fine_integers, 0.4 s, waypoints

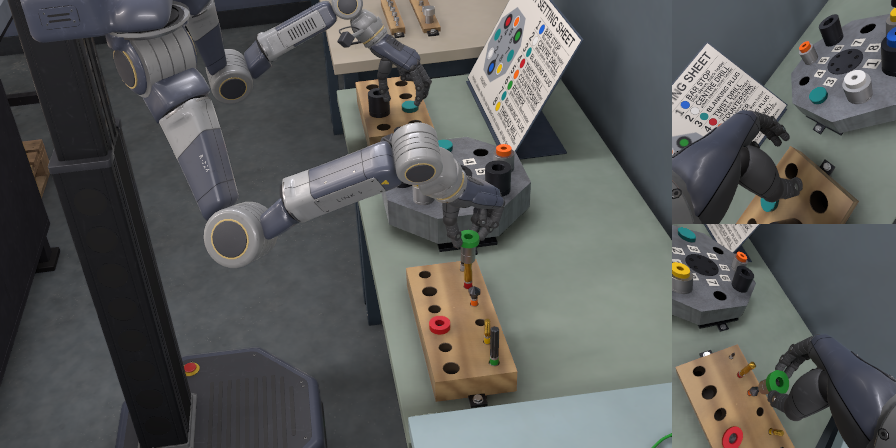R 538 -344 971, 0 0 -100, 86 51 0, 26, tips 18 26 124, 24 67 125, 7 66 125, -10 43 56, -22 41 51. L 514 244 924, 1 -1 -100, -91 41 -2, 55, tips 15 -12 125, 24 -82 126, 6 -82 125, -10 -40 66, -21 -39 60. Base. Camera 302 -1462 1820, 2 81 -58, 99 -8 -9
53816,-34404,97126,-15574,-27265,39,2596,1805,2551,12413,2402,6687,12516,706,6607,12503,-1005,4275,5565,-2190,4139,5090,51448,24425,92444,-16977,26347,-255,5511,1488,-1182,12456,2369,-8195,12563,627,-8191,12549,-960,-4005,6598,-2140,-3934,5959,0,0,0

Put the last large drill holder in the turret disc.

59271,-20688,98790,-15574,-27270,-14,1046,2122,6177,10903,2143,4642,11819,567,4670,11603,-1052,4227,5573,-2149,4139,5086,46998,34129,90864,-17047,26479,18,5513,1471,-1155,12486,2360,-8239,12537,627,-8238,12558,-966,-4019,6604,-2107,-3943,5966,8,1,2
